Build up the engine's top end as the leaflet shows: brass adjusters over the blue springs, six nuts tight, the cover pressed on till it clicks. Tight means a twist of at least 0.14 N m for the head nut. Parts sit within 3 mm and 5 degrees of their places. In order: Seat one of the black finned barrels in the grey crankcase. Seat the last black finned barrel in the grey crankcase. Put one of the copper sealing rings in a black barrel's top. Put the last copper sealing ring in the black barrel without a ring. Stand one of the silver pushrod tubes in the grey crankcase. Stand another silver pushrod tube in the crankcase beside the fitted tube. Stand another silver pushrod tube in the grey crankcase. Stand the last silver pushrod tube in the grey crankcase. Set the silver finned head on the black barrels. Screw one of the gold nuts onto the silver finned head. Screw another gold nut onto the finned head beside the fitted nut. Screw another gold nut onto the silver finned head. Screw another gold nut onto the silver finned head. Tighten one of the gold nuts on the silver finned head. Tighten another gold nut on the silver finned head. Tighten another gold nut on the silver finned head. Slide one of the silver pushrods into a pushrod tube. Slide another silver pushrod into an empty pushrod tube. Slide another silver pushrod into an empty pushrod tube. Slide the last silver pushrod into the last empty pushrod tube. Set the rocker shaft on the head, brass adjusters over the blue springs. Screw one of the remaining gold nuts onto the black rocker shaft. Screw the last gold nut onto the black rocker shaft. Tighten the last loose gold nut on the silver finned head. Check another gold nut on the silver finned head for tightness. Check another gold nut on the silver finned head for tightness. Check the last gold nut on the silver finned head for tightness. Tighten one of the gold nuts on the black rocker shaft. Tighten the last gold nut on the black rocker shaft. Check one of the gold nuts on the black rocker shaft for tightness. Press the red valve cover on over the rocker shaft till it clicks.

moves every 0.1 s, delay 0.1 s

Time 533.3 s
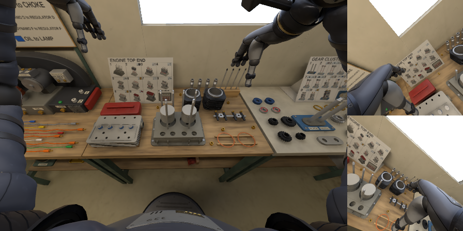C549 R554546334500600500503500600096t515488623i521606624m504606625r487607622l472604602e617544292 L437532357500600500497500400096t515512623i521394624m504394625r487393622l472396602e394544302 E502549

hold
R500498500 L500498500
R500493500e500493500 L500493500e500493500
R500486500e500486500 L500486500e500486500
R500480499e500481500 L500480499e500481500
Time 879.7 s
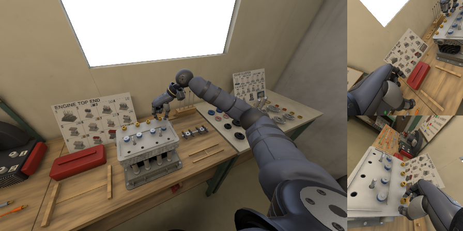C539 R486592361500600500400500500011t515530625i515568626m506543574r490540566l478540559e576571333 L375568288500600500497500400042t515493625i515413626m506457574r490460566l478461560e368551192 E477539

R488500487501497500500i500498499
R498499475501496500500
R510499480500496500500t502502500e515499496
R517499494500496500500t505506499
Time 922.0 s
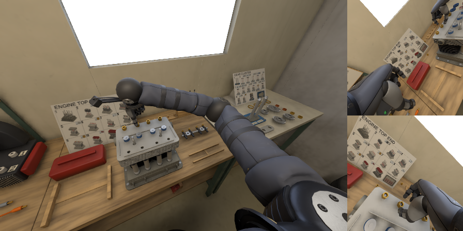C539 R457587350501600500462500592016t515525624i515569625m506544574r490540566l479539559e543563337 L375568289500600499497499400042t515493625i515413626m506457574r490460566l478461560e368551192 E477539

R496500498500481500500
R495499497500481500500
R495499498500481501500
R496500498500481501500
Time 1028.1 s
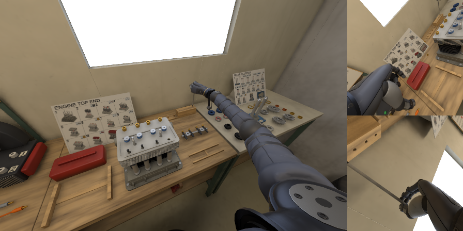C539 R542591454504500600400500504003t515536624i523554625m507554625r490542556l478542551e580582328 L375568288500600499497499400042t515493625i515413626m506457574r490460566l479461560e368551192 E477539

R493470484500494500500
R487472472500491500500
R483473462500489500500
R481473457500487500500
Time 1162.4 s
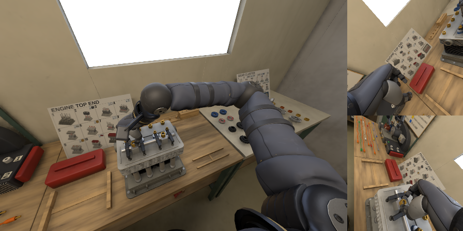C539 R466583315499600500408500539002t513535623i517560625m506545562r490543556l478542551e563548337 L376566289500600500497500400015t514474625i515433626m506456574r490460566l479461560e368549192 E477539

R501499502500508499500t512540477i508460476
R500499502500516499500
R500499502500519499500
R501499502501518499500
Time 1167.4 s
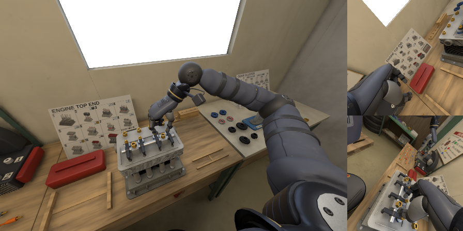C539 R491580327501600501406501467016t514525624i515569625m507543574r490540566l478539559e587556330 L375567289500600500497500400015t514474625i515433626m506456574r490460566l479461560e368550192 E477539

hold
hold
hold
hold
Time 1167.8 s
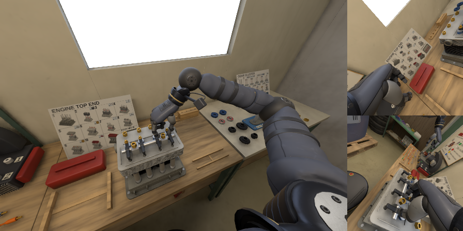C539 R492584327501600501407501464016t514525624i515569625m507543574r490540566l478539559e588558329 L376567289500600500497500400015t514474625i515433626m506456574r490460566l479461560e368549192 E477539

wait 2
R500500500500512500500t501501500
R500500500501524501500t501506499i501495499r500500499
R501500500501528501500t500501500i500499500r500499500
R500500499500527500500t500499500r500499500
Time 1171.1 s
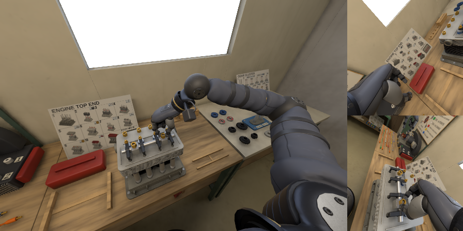C539 R492584326500600500401500513001t515536623i516561625m507544564r490541557l478541552e593556327 L375567289500600500497500400015t514474625i515433626m506456574r490460566l479461560e368549192 E477539

R500500500500515500500
R500499500500515500500r500501499
R500499500500515500500e497492501
R500500500500515500500
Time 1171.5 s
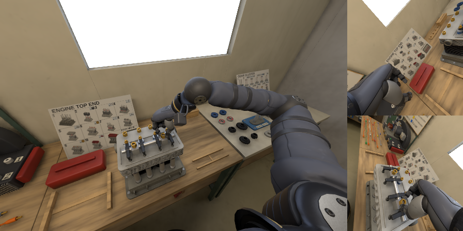C539 R492584326500600500406500535002t514536623i516561625m507545563r490542556l478542551e593555327 L376567289500600500497500400015t514474625i515433626m506456574r490460566l479461560e368549192 E477539

R500499501500514500500
R500499501500509499500
hold
hold
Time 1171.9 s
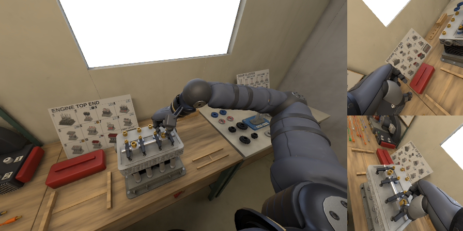C539 R492583326500600500413500550002t512536623i516560625m507545563r490543556l478542551e591552328 L376566289500600500497500400015t514474625i515433626m506456574r490460566l479461560e368549192 E477539

R500499501500506500500t511539478
R500500501500512500500
R500500501500514500500
R500499501500514499500
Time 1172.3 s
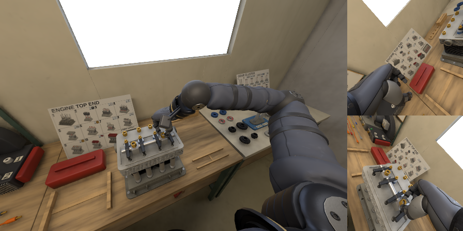C539 R492584326499600500419500559002t512536623i516560625m507545563r490543556l478542551e590552329 L376566289500600500497500400015t514474625i515433626m506456574r490460566l479461560e368549192 E477539

R500499501500515499500
R500500501501514500500
R501499501501508500500t512539477i508460475
R501499502
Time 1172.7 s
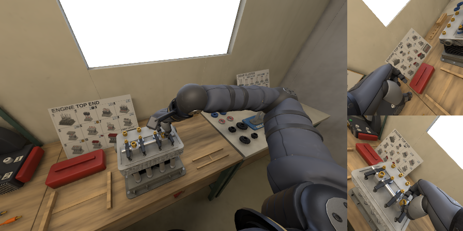C539 R491583326499600501433499574001t510536623i517560625m507545563r490543556l478542551e586550331 L376567289500600500497500400015t514474625i515433626m506456574r490460566l479461560e368549192 E477539

hold
Rt514540477
R501499501500501500500
R501499501500505500500
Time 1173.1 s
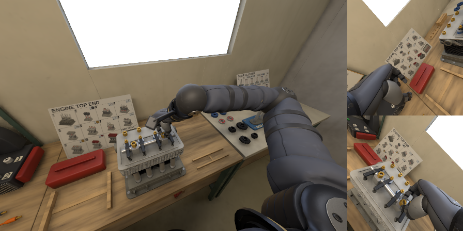C539 R491583326500600500433499574002t511535623i517560625m507545563r490543556l478542551e585550331 L376567289500600500497500400015t514474625i515433626m506456574r490460566l479461560e368549192 E477539

R501499501500509499500
R501499501500511499500t515540476i508461476
R501499501500511500500
R501499501500507500500
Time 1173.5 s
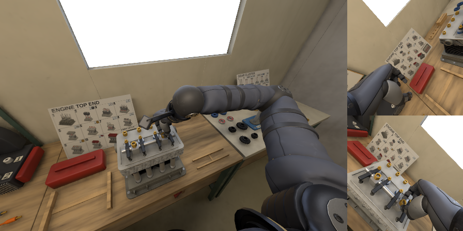C539 R492583326500600500443500582002t511535623i517560625m507545563r490543556l478542551e582549332 L376567289500600500497500400015t514474625i515433626m506456574r490460566l479461560e368549192 E477539

hold
hold
R501499501500507500500t516541476
R501499501500514500500
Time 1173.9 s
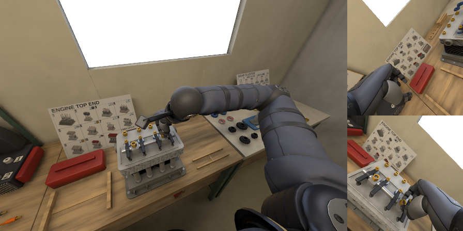C539 R491583326500600500447499585002t511535623i517560625m507545563r490543556l478542551e581549333 L376567289500600500497500400015t514474625i515433626m506456574r490460566l479461560e368549192 E477539

R501499501500516499500
R501499501500516499500
R501499501500511500500
Rt518541475i508461477
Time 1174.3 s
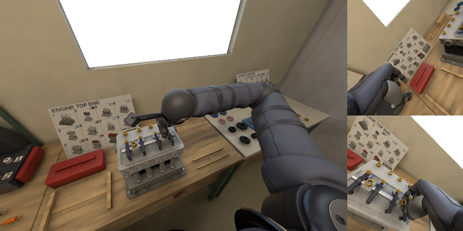C539 R491583326500600500467500594002t510535623i517560625m507545563r490543556l478542551e574547334 L376567289500600500497500400015t514474625i515433626m506456574r490460566l479461560e368549192 E477539

hold
hold
R501500500500500500500t520541475
hold
hold
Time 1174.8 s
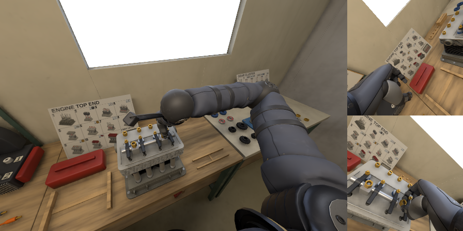C539 R491584326499600501468499595002t510535623i517560625m507545563r490543556l478542551e573547335 L376567289500600500497500400015t514474625i515433626m506456574r490460566l479461560e368549192 E477539

hold
R500500500500500500500
hold
hold
hold
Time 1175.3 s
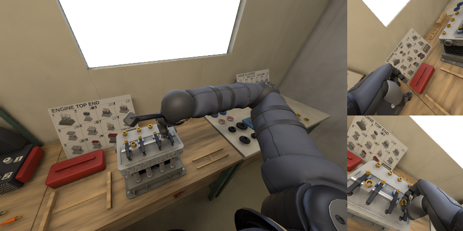C539 R491584326499600501467499594002t510536623i517560625m507545563r490543556l478542551e574547335 L376567289500600500497500400015t514474625i515433626m506456574r490460566l479461560e368549192 E477539

Rt519540476i508462478
Rt511521492i503481492
Rt500499500i501500500
Rt500498500i499502500
Rt500497500i498503500
Rt501497500i499503500
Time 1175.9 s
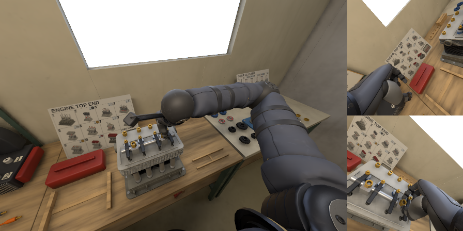C539 R491584326499600501467499595006t509533623i518562625m507545563r490543556l478542551e573547335 L376567289500600500497500400015t514474625i515433626m506456574r490460566l479461560e368549192 E477539

Rt503492500i499507500m500499503r500499502l500499502
Rt504492501i498506500m500499507r500499504l501498503
Rt503495501i498503500m500498507r500497505l501497504
Rt503499501m499500506r500499506l501499504
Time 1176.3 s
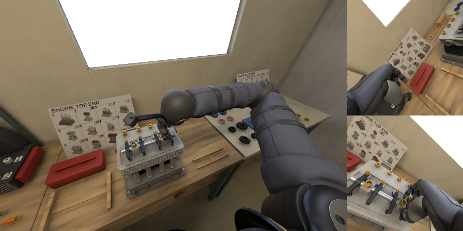C539 R491584326499600501468499595016t513525624i516569625m507543568r490541559l478540554e573547335 L375567289500600500497500400015t514474625i515433626m506456574r490460566l479461560e368549192 E477539

Rm499500504l500500504
Rr500501503
Rm500500502r500500502l500500502
hold
hold
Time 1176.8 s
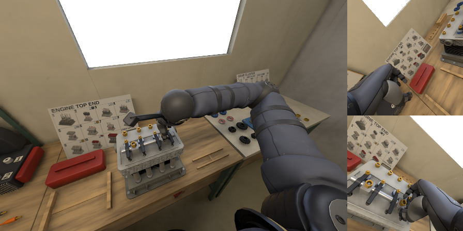C539 R491584326499600501468499595016t515525625i515569625m506543573r490540565l478539559e573547335 L376567289500600500497500400015t514474625i515433626m506456574r490460566l479461560e368549192 E477539

R501499501500486499500t500502500i500499500r500500501
R502499501500470499500t500501500
R502500501500464499500
R502500500500465500500
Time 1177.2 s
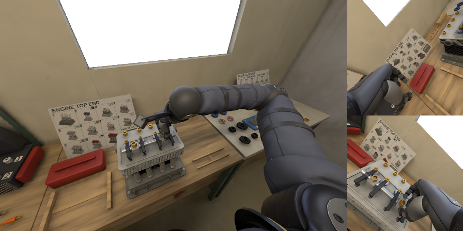C539 R492583326500600500443500582015t515526625i515568625m506543574r490540566l478539559e580549333 L376567289500600500497500400015t514474625i515433626m506456574r490460566l479461560e368549192 E477539

R500499500500478501500
R499499500500492501500
R499500500
hold
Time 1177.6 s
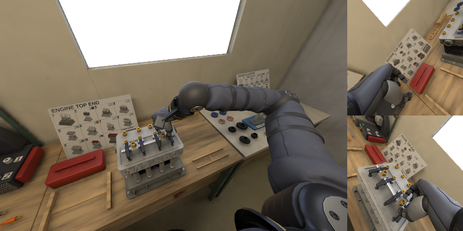C539 R492583326500600501423500564015t515526625i515568625m506543574r490540566l479539559e587552330 L376567289500600500497500400015t514474625i515433626m506456574r490460566l479461560e368549192 E477539

hold
R501500501500499500500
R501501501t500505500i500496500
Ri500495500
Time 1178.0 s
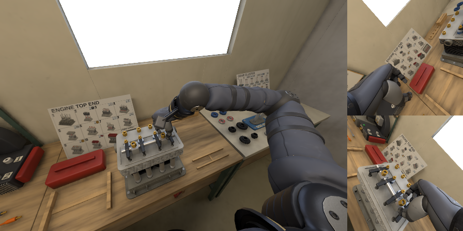C539 R492583326500600501423500563014t515526625i515568625m506543574r490540566l479539559e588552330 L375567289500600500497500400015t514474625i515433626m506456574r490460566l479461560e368549192 E477539

Rt500505500i500495500
Rt500505500i500495500
Rt500505500i500495500
Rt500500499i500495500
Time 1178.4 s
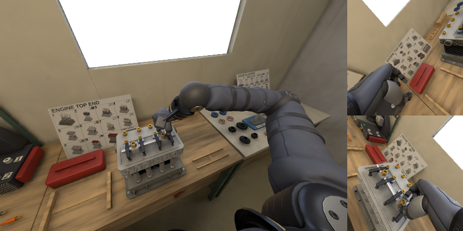C539 R492584326500600501423500563005t515532625i515562626m506543574r490540566l479539559e588552329 L376567289500600500497500400015t514474625i515433626m506456574r490460566l479461560e368549192 E477539

Rt501509497i502491497
Rt503526490i505475489m500500498r500500497l500500498
Rt505540479i508463478m500500497l501500497
Rt506543475i509461475m500500497r500500497
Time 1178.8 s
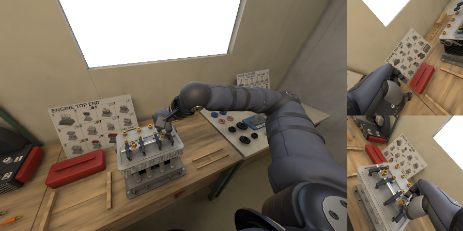C539 R492584326500600501423500563003t515534624i516559625m506543573r490540564l478539558e588552329 L376567289500600500497500400015t514474625i515433626m506456574r490460566l479461560e368549192 E477539

Rt506543476i509461475m500500497r500500497l501501498
Ri509460475m500500497r500500497l501500498
Rm500500497r500500497l500500498
Rm500500497r500500497l500500498
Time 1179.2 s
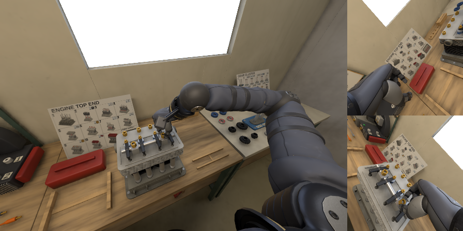C539 R492584326500600501423500564002t516535624i516560625m506543569r490540561l479540555e588552329 L375567289500600500497500400015t514474625i515433626m506456574r490460566l479461560e368549192 E477539

hold
Rm500500497r500501497l500501498
hold
Rm500500497
Rm500501498r499501499l500501499
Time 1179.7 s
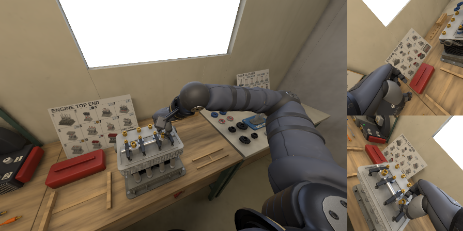C539 R492584326500600501423500564002t516535624i516560625m506544565r490541557l479541552e588552329 L375567289500600500497500400015t514474625i515433626m506456574r490460566l479461560e368549192 E477539

R499499500
hold
Rm500501499r500502499
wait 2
R499499500499506500500
R499499500500512501500
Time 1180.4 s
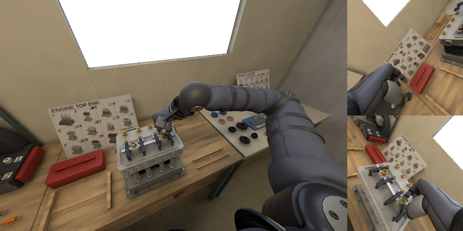C539 R492584326500600501423500564003t515535624i516560625m507545562r490543556l478542551e588552329 L375566289500600500497500400015t514474625i515433626m506456574r490460566l479461560e368549192 E477539

R499499500500515500500e490493505
R499499500500515500500
R499499500500515500500
R500499500500515500500
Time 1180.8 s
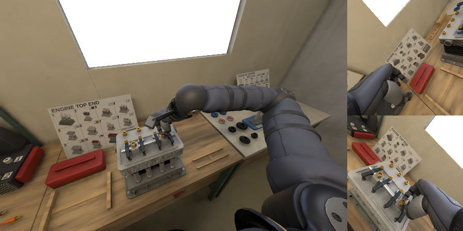C539 R492583326500600500437500578002t512535624i516559625m507545562r490543556l478542551e584550331 L375566289500600500497500400015t514474625i515433626m506456574r490460566l479461560e368549192 E477539

R500499501500515500500
R500499501501515500500
R501499501501510499500t513542476
hold
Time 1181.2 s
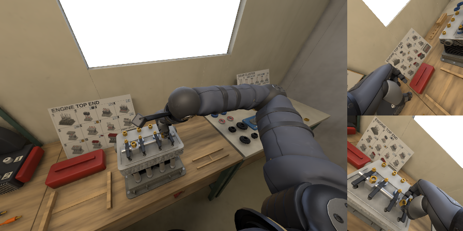C539 R491584326499600500455499590002t509535623i517559625m507545562r490543556l478542551e578548334 L376566289500600500497500400015t514474625i515433626m506456574r490460566l479461560e368549192 E477539

Rt515541476
hold
Rt512533485i505469484
Rt504512497i501489496
Rt500499500i500501500
Rt500498500i500502500
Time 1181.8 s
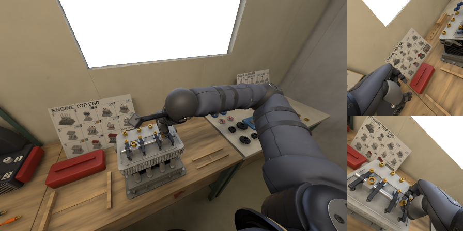C539 R491583326500600501458499591003t509534624i517559625m507545562r490543556l478542551e576548334 L376566289500600500497500400015t514474625i515433626m506456574r490460566l479461560e368549192 E477539

R501499500t500498499i500503500
Rt500497500i500504500
Rt503492500i499509500m500499505r500498504l500498504
Rt505493501i499506500m500499506r500499503l500499503
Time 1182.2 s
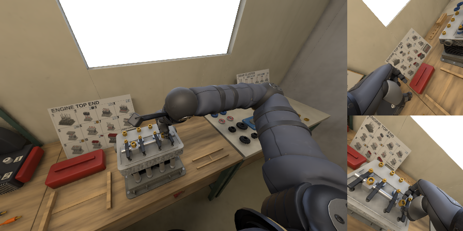C539 R491583326500600501458499591008t508531623i517563625m507545562r490543556l478542551e576548334 L375566289500600500497500400015t514474625i515433626m506456574r490460566l479461560e368549192 E477539

Rt505496501i499502500m500500506r500498506l501498506
Rm500500506r500499504l501499504
Rm500499505r500500504l501499504
Rt501501500i499500500m500499504r500500502
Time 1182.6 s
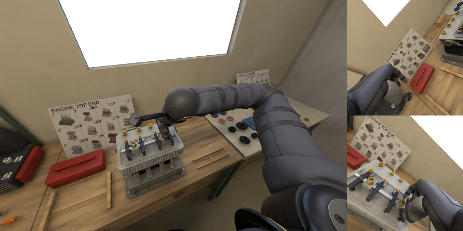C539 R491583326500600501458499591017t514525625i516568625m507544570r490541562l479539557e576548334 L376566289500600500497500400015t514474625i515433626m506456574r490460566l479461560e368549192 E477539

Rr500500502
Rl500500501
Rr500500502
Rr500499501
Rr500499501
R500498500
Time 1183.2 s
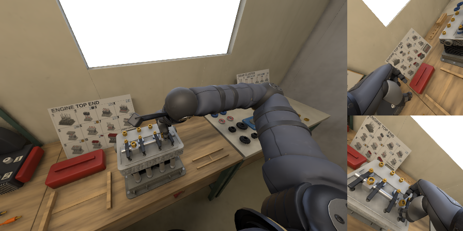C539 R491583326500600501458499591015t514525625i515568625m507543574r490540566l479539560e576548334 L376566289500600500497500400015t514474625i515433626m506456574r490460566l479461560e368549192 E477539

R499490499500498500500
R496482498499496500500
R490486496499490500500
R484494493500484500500
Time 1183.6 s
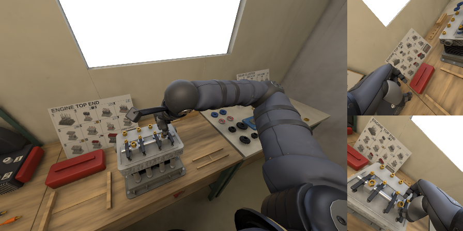C539 R490578326500600500454500589015t514525625i515568625m507543574r490540566l479539560e576546334 L375566289500600500497500400015t514474625i515433626m506456574r490460566l479461560e368549192 E477539

R482499492500482500500e495501502
R482499492500482501500t501500500e495500501
R482499492500482501500
R481500492500481500500
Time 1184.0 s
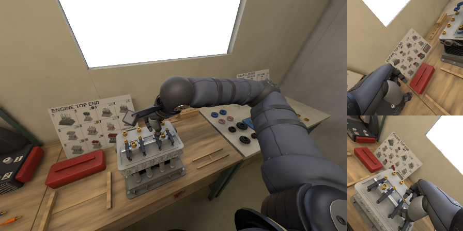C539 R482578322500600500432500574015t515525625i515568625m507543574r490540566l479539560e573546334 L376567289500600500497500400015t514474625i515433626m506456574r490460566l479461560e368549192 E477539

R481500492499481500500
R481499492499482500500
R481499492500482501500
R482500492500481501500t500499500
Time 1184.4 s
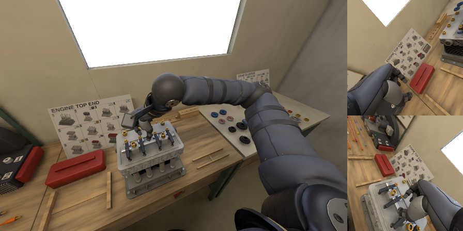C539 R474577319500600500415501552015t515525625i515568625m507543574r490540566l479539560e569548336 L376567289500600500497500400015t514474625i515433626m506456574r490460566l479461560e368549192 E477539

R482503492500481500500
R483506493500483500500
R489512495499489500500
R495517498499495501500
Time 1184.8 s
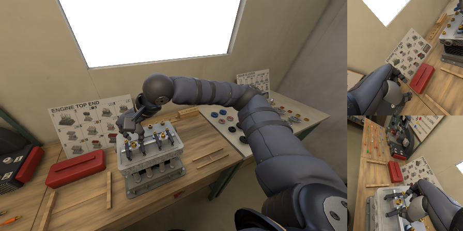C539 R467579316501600500404501528016t515524625i515568625m507543574r490540566l479539560e563551337 L376567289500600500497500400015t514474625i515433626m506456574r490460566l479461560e368549192 E477539

R499512499
R501504500
hold
hold
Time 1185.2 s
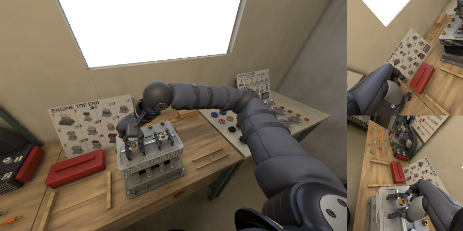C539 R466583315500600499403500526016t515524625i515568625m507543574r490540566l479539560e563554337 L375566289500600500497500400015t514474625i515433626m506456574r490460566l479461560e368549192 E477539

hold
hold
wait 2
R500500500501503499500t500502500i500499500
R500499500501506499500t500505500i500496500
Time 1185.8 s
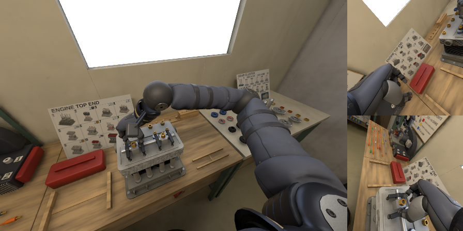C539 R466583315500600499403500526016t515524625i515568625m507543574r490540566l479539560e563554337 L375566289500600500497500400015t514474625i515433626m506456574r490460566l479461560e368549192 E477539

R500499499501504500500t500506500i500495500
R500500499t500506500i500495500
Rt500505500i501495500
Rt500505500i501495500
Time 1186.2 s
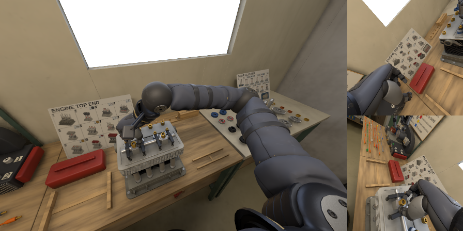C539 R466583315500600500405500531008t515530625i515564625m507543574r490540566l479539560e563553337 L376567289500600500497500400015t514474625i515433626m506456574r490460566l479461560e368549192 E477539

Rt500505500i500499500
R500500500t500508497i501491497
Rt502525489i504475489m500500498r500500498l500501498
Rt505538479i508462478m500500497r500500497l501500497
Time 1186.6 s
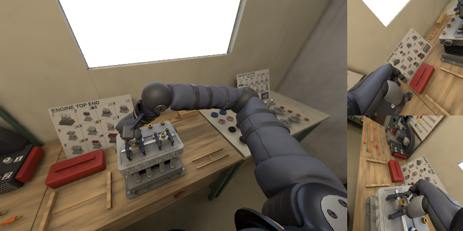C539 R466583315500600500405500531003t515534624i516561625m507543574r490540566l479539560e562553337 L376567289500600500497500400015t514474625i515433626m506456574r490460566l479461560e368549192 E477539

Rt506541476i506459475m500500497r500500497l501501497
Rm500500497r500500497l501501497
Rm500500497r500500497
Rt508540477m500500497r500500497l500500498
